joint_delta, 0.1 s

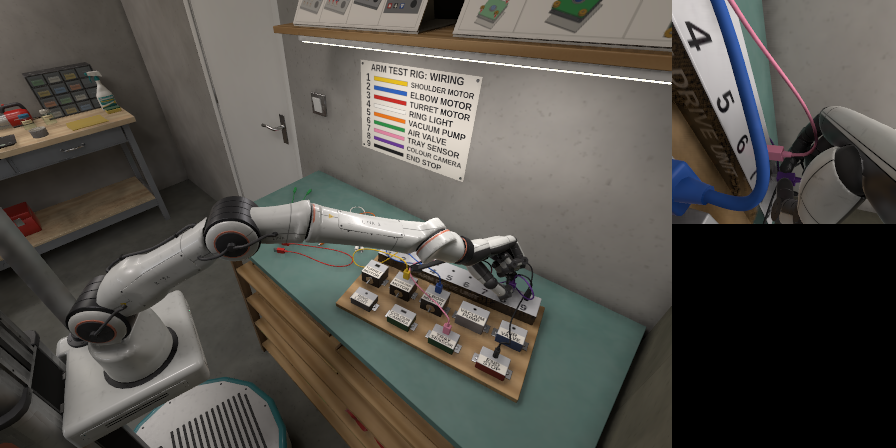R joints 24 56 54 -164 -13 109, 911 -400 68, 31 -68 -67, 92 39 3, 0, tips 21 52 155, 26 80 158, 9 64 88, -14 62 79, -32 59 72. Torso joints 479. Base. Camera 273 -674 731, 38 70 -60, 85 -52 -7

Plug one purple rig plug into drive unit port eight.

R496496507488504512500t504511496i502488494m500500501r500500500l501500500 B500500500
